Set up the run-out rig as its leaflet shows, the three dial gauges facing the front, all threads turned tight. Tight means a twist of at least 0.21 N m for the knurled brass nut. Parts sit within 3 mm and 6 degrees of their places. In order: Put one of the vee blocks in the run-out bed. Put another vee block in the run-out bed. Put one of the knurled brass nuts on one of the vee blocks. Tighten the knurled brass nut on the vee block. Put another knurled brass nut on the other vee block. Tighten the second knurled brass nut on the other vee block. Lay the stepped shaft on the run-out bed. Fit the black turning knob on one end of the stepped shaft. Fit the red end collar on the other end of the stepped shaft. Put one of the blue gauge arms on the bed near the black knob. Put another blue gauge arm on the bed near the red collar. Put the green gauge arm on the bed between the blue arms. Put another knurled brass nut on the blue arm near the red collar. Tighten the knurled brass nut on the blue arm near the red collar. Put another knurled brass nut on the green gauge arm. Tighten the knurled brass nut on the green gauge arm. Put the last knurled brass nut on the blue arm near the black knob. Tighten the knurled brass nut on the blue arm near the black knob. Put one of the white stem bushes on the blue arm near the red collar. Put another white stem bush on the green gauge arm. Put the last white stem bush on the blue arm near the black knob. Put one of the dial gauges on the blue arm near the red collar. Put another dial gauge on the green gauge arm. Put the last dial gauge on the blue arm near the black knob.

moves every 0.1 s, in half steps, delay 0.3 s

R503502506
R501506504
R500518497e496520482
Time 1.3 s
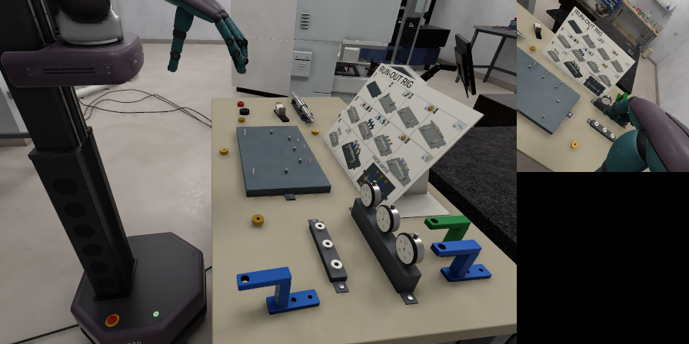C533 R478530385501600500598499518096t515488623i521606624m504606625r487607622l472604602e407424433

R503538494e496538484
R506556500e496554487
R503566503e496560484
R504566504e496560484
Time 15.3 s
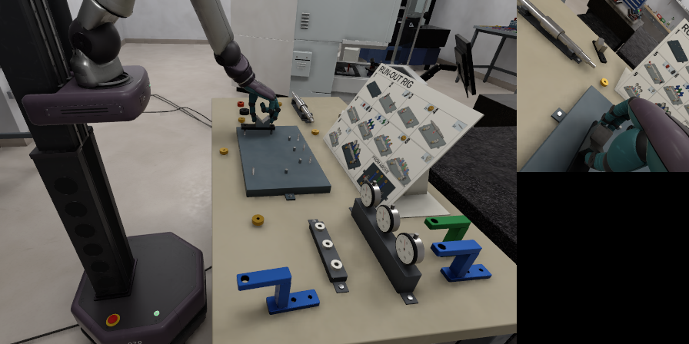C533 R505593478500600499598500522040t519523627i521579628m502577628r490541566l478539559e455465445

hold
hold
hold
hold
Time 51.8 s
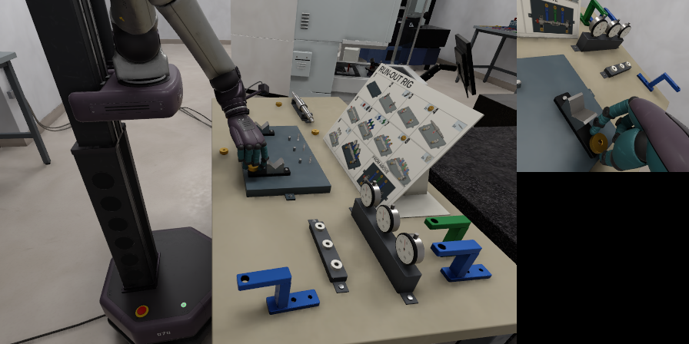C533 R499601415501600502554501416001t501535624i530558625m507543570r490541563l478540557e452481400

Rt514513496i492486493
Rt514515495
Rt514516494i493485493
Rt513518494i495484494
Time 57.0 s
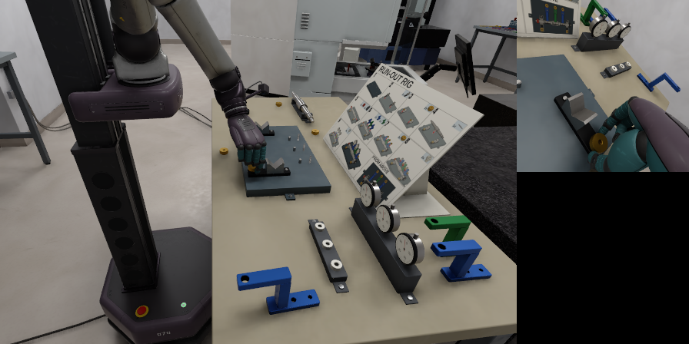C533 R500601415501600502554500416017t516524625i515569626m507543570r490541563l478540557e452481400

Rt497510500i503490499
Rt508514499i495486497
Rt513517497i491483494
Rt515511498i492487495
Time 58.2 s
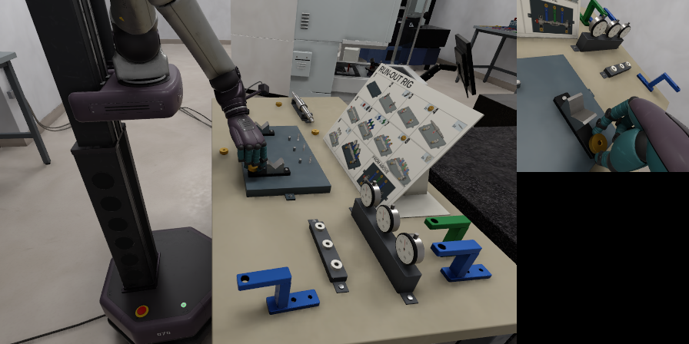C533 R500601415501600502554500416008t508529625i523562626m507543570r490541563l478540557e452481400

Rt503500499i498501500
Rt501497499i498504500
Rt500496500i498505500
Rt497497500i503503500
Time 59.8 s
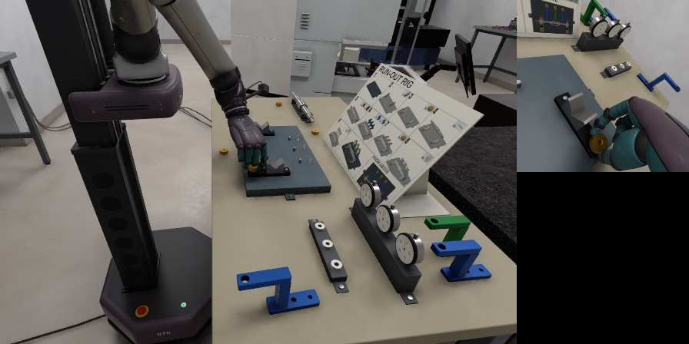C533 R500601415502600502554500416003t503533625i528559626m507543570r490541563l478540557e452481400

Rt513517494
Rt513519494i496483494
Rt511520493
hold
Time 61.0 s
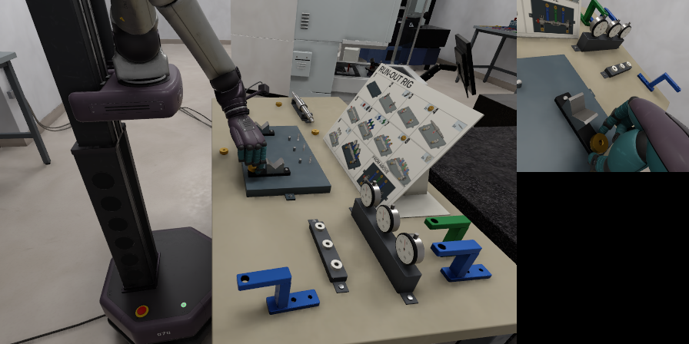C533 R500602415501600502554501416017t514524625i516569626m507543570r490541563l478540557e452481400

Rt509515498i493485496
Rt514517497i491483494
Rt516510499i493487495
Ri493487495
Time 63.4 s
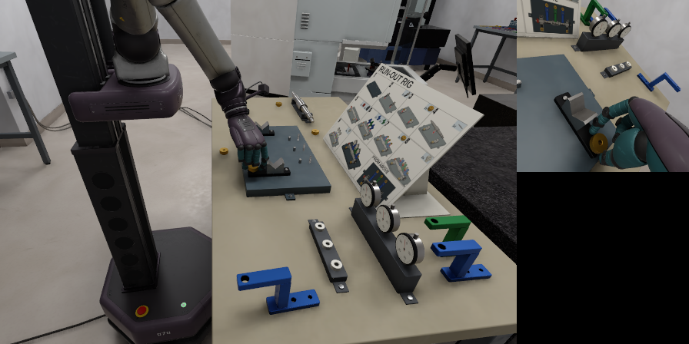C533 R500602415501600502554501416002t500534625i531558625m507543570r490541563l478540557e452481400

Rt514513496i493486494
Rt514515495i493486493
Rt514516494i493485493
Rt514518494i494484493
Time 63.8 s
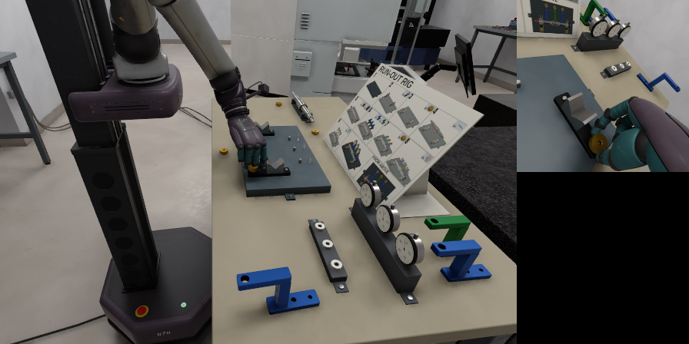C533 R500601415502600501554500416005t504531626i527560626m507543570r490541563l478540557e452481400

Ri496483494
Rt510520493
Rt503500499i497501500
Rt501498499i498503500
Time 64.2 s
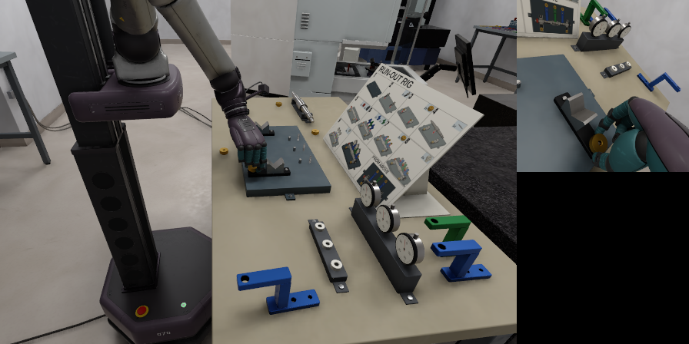C533 R500602415502600501554500416010t511528625i520563626m507543570r490541563l478540557e452481400

Rt501496500i499505500
Rt498497500i502503500
Rt491499500i508501500
Rt485504500i514496500
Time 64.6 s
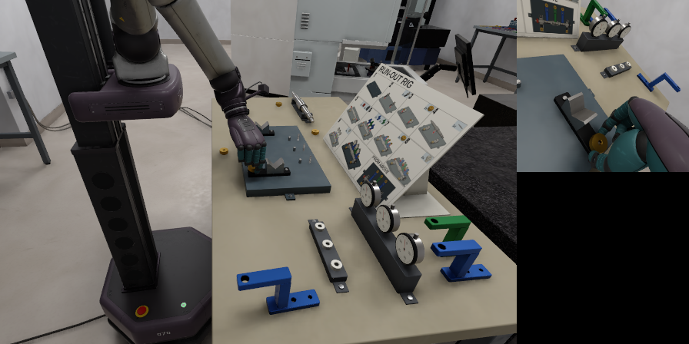C533 R500602415502600501554500416014t516526625i515566626m507543570r490541563l478540557e452481400

Rt484508500i515493500
Rt491509500i509491499
Rt501512499i499489498
Rt511516498i492484495
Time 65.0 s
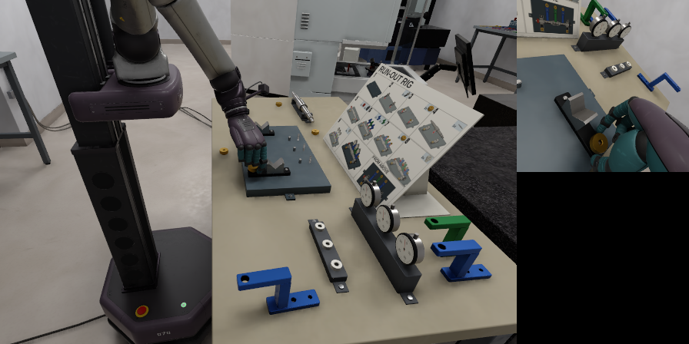C533 R500602415501600502554501416014t505526625i526567626m507543570r490541563l478540557e452481400

Rt514516497i491483494
Rt516510499i493487496
Rt516510498i493487495
Ri492487494
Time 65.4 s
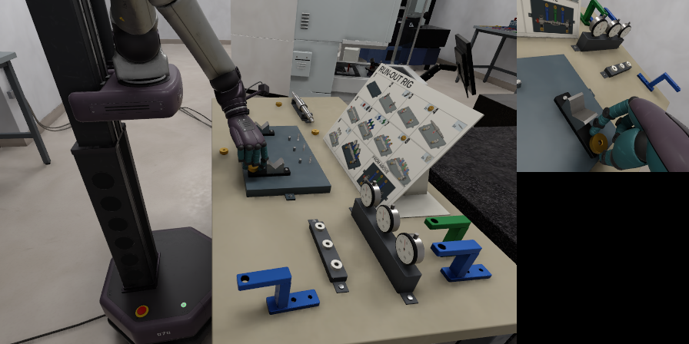C533 R500602415501600502554501416001t500535624i530558625m507543570r490541563l478540557e452481400

Rt515513496i492486493
Rt514515495i492486493
Rt514517494i493485493
Rt513518494
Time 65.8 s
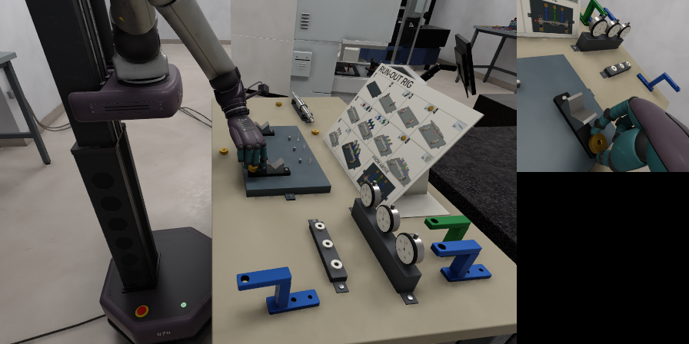C533 R499602415502600501554500416005t504532625i528559626m507543570r490541563l478540557e452481400

Rt512520494i497483494
Rt510520493
Rt503499499i497502500
Rt501496499i498505500
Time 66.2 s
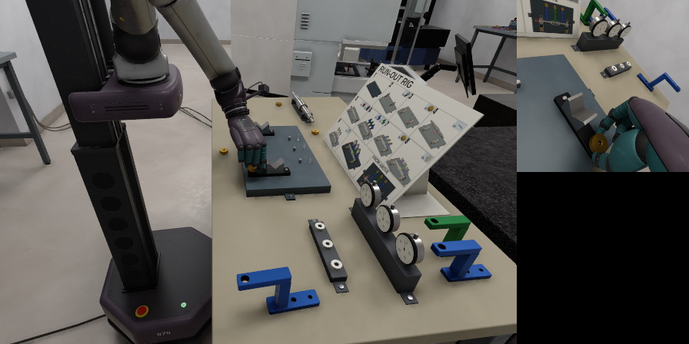C533 R500602415501600502554500416010t512528625i519563626m507543570r490541563l478540557e452481400

Rt499496500
Rt494498500i505502500
Rt487502500i512498500
Rt484506500i516494500
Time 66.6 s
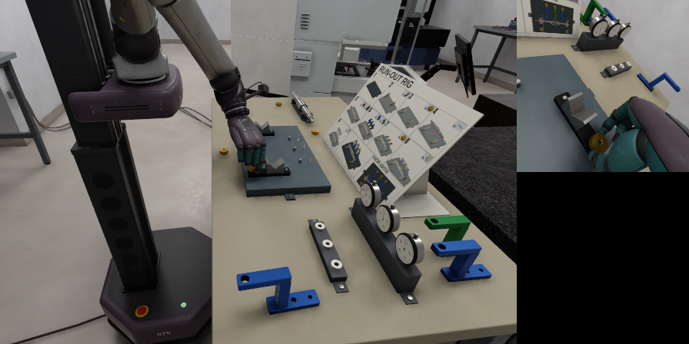C533 R500602415501600502554500416015t516525624i515567626m507543570r490541563l478540557e452481400

Rt487509500i512492500
Rt497510500i504490499
Rt508514499i495486497
Rt514517497i491483494
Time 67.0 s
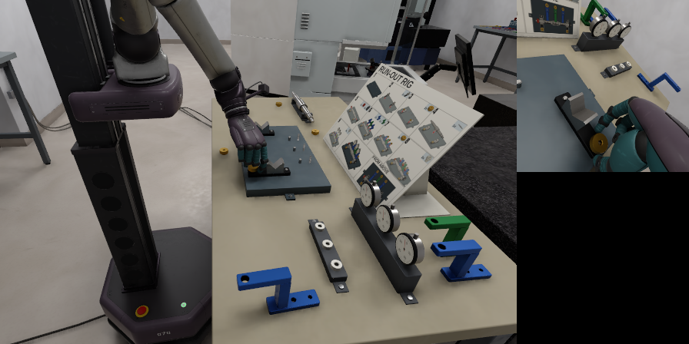C533 R500602415501600502554501416014t504526625i526566626m507543570r490541563l478540557e452481400

Rt516511499i492487495
Rt515510499
Rt515511498i492487494
Rt515513496
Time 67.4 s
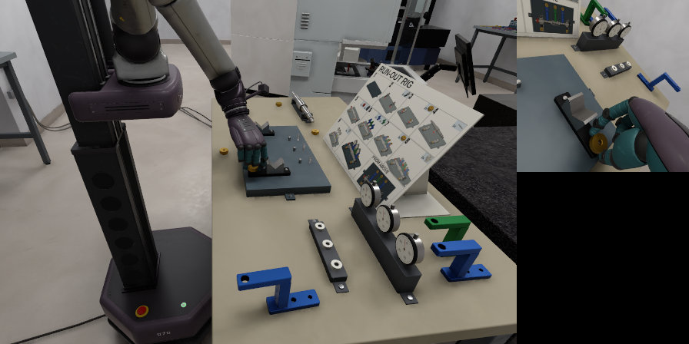C533 R499602415501600502554501416001t501535624i530557625m507543570r490541563l478540557e452481400

Rt515514495i492486493
Rt515516494i493485493
Ri494484493
Rt512519494i496483494
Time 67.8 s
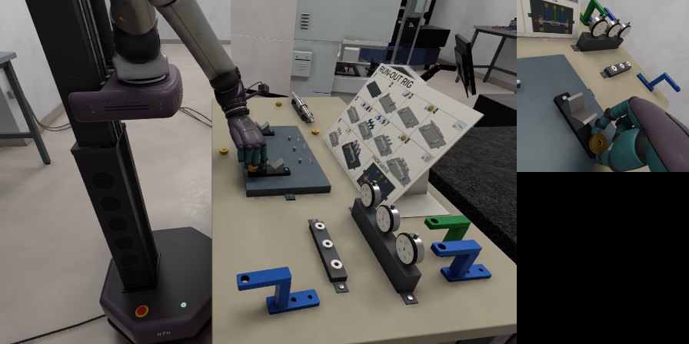C533 R500602415501600502554500416006t506530625i526560626m507543570r490541563l478540557e452481400

Rt510520493
Rt503500499i496501500
Rt501497499i498504500
Rt500496500i499505500
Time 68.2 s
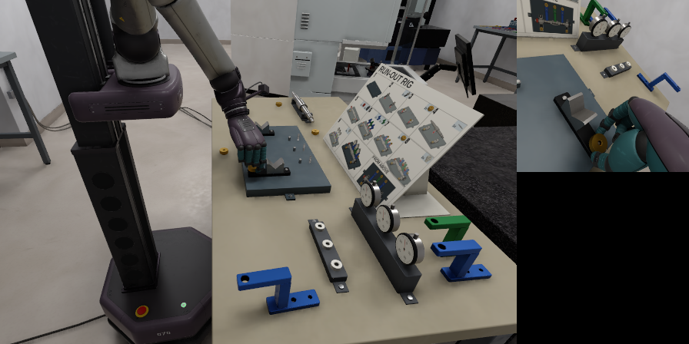C533 R500602415501600501554500416011t513528625i518563626m507543570r490541563l478540557e452481400

Rt497497500i503503500
Rt490500500i510500500
Rt484505500i514495500
Rt484508500i514492500
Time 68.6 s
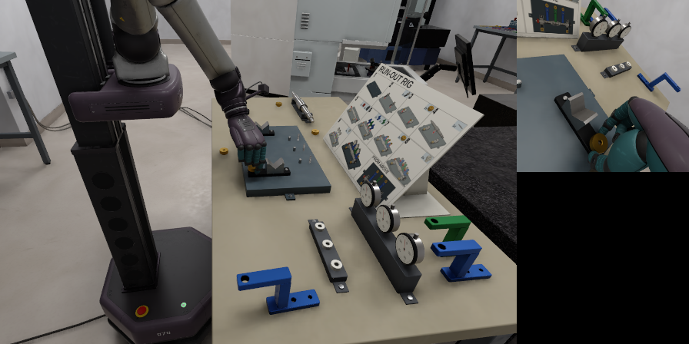C533 R500602415501600502554500416015t516525624i515567626m507543570r490541563l478540557e452481400

Rt492509500i507491499
Rt504513499i498488497
Rt513516498i492484495
Rt514516497i491484494
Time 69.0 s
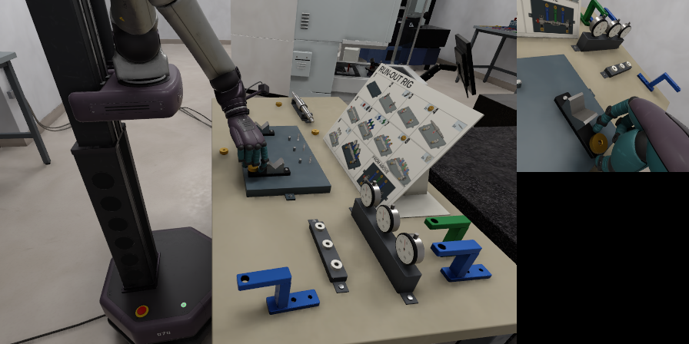C533 R500602415501600502554501416012t501527625i529565626m507543570r490541563l478540557e452481400

Rt515510499i492487496
Rt516510498i493487495
Ri493487494
Rt515514495i493486493
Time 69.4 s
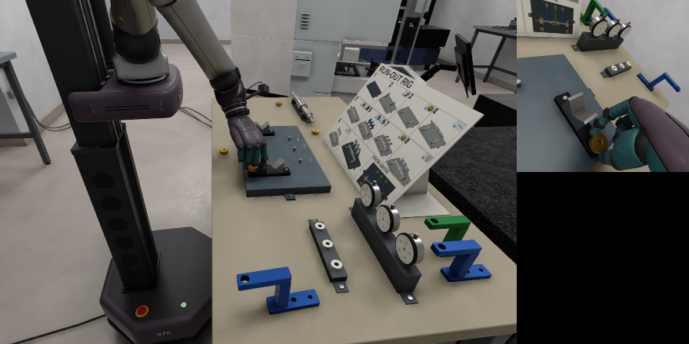C533 R500602415501600502554501416001t501535624i529558625m507543570r490541563l478540557e452481400

hold
Rt514517494i494484493
Rt512519494i495483494
Rt511520494
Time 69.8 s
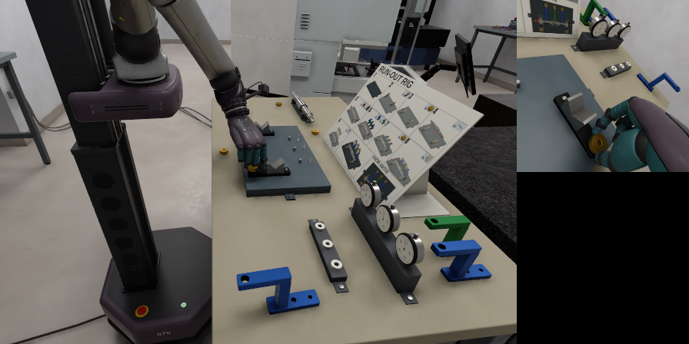C533 R500602415502600502554500416008t507530625i524562626m507543570r490541563l478540557e452481400

hold
R504504504t502498499i498502500
Rt501496499i499505500
Rt499496499i501505499
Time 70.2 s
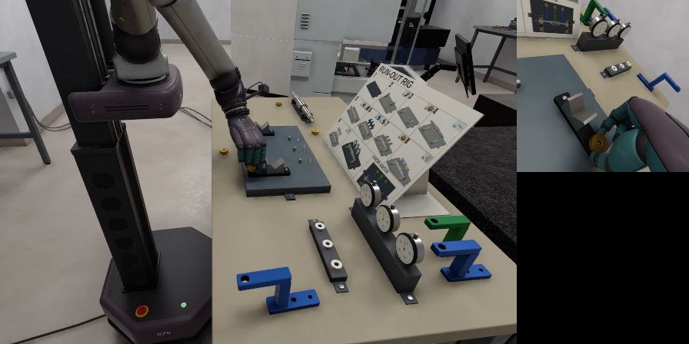C533 R500602415501600501554500416011t515528625i516564626m507543570r490541563l478540557e452481400

Rt493498500i507502500
Rt486503500i513497500
Rt483507500i515493500
Rt488509500i510492500
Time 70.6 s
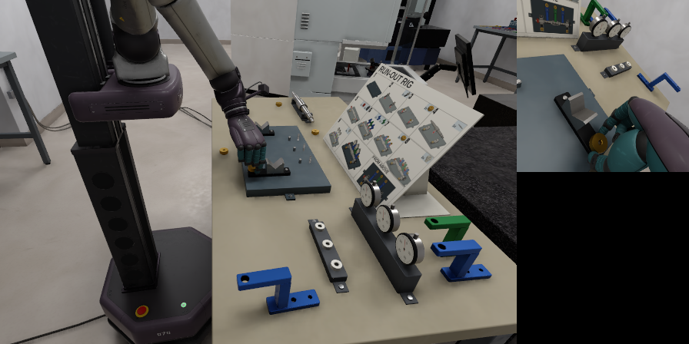C533 R499602415501600502554501416017t516524624i516568625m507543570r490541563l478540557e452481400

Rt499511500i501490499
Rt510515498i494485496
Rt514517497i491483494
Rt515510499i492487495
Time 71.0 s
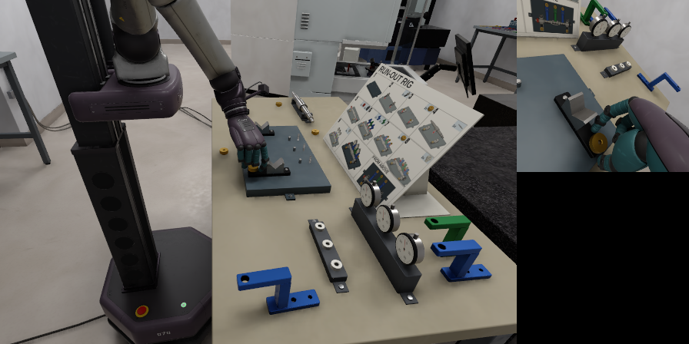C533 R499602415501600502554501416007t498531625i532562626m507543570r490541563l478540557e452481400

Rt515510499
Rt516511498
Rt515513496i493486494
Rt515515495i493485493
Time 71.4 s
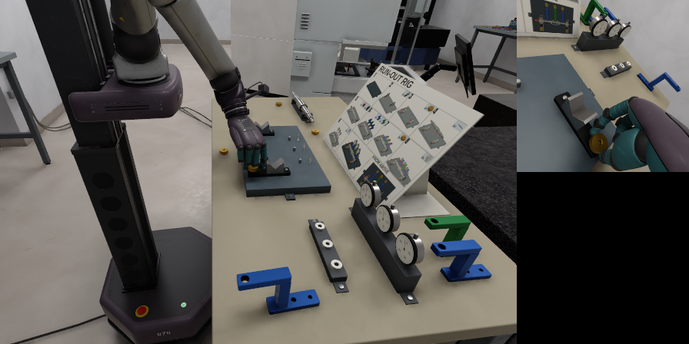C533 R499602415502600502554501416001t501535624i529559626m507543570r490541563l478540557e452481400

Rt514516494i493484493
Ri495483493
Rt511519493
Ri499482494
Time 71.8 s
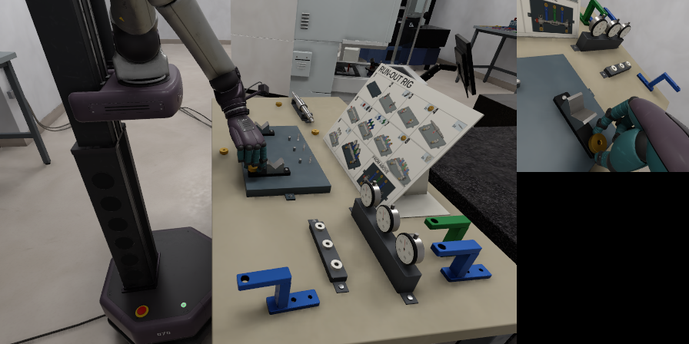C533 R499602415501600502554500416009t509529625i523563626m507543570r490541563l478540557e452481400

Rt503500499i498501500
Rt502496500i498504500
Rt500496500i499505500
Rt496497500i504503500
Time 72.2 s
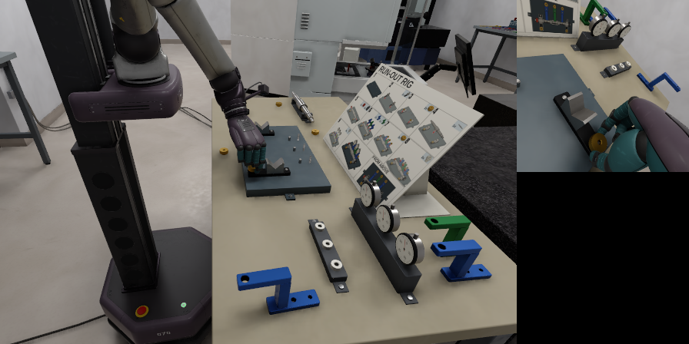C533 R499602415501600501554500416011t515528625i517564626m507543570r490541563l478540557e452481400

Rt488501500i510499500
Rt484506500i515494500
Rt485508500i513492500
Rt495510500i506491499
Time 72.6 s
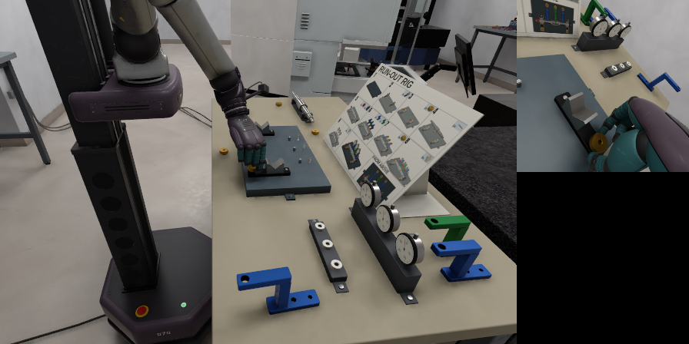C533 R499602415501600502554501416018t514524625i517569626m507543570r490541563l478540557e452481400

Rt506514499i497487497
Rt513517497i491483494
Rt516511498i492486495
Ri492487495
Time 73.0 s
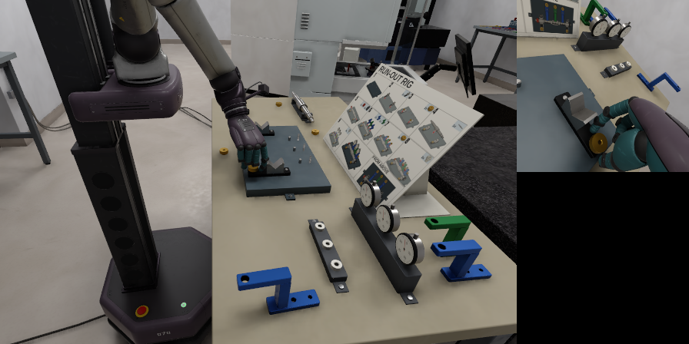C533 R499602415501600502554501416004t499532625i531560626m507543570r490541563l478540557e452481400

hold
Rt514512497i492486494
Rt514514495i492486493
Rt514516494
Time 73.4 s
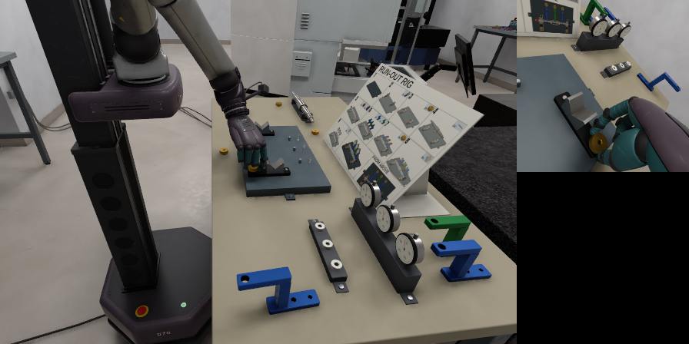C533 R499602415502600502554500416003t503533625i529559626m507543570r490541563l478540557e452481400

Rt513518494i494484493
Rt512519494i496483494
hold
Rt503500499i497501500
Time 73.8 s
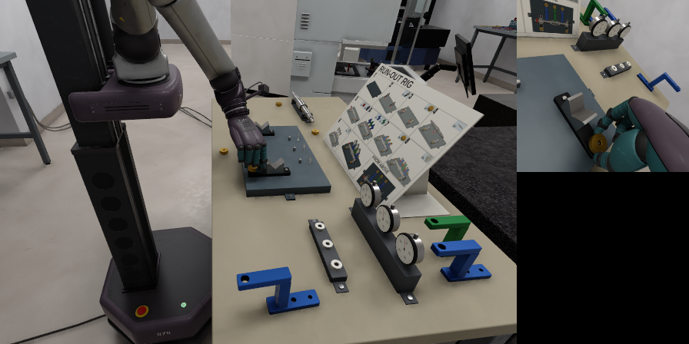C533 R499602415501600502554500416010t510529625i522563626m507543570r490541563l478540557e452481400

Rt501497499i498503500
Rt501496499i499504499
Rt498497500i502503500
Rt491499500i508501500
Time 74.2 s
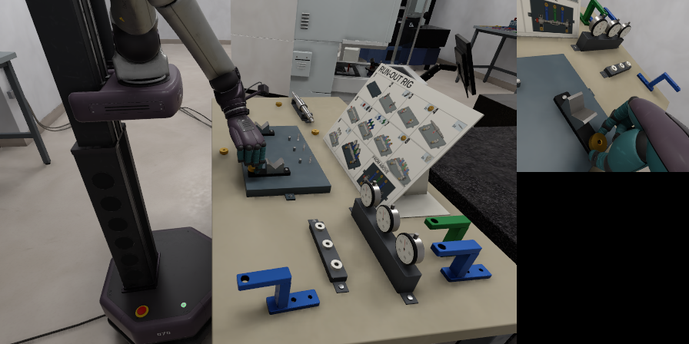C533 R499602415502600501554500416012t516528625i516565626m507543570r490541563l478540557e452481400

Rt485504500i514496500
Rt484508500i515492500
Rt491509500i509491500
Rt501512499i499489498
